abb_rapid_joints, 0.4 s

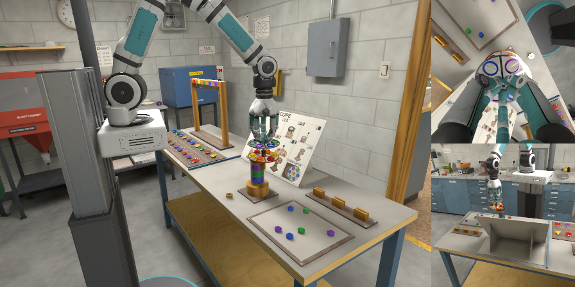R joints 9 20 118 0 43 -112, 512 -72 240, -1 0 -100, -23 97 0, 11, tips 0 -14 147, 13 -5 148, 8 11 148, -8 11 147, -12 -4 148. Torso joints 806. Base. Camera 121 -896 535, 23 92 -32, 96 -26 -6
MoveAbsJ [9.0,20.3,117.5,-0.4,42.9,-112.2], vmax, fine, tool0;
g_MoveTo 11.2;
Set_thumb [0.0,-14.0,147.3];
Set_index [13.5,-4.5,147.6];
Set_middle [7.9,11.0,147.9];
Set_ring [-8.2,10.5,146.8];
Set_little [-12.0,-3.9,147.8];
Set_torso [806.4];
Set_base [0.0,0.0,0.0];

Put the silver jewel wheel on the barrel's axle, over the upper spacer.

MoveAbsJ [8.9,21.9,117.7,-0.7,41.1,-111.9], vmax, fine, tool0;
g_MoveTo 0.0;
Set_thumb [0.0,-8.4,144.6];
Set_index [4.6,-2.0,142.6];
Set_middle [3.3,2.0,143.0];
Set_ring [-5.2,4.9,143.7];
Set_little [-3.9,-1.0,143.5];
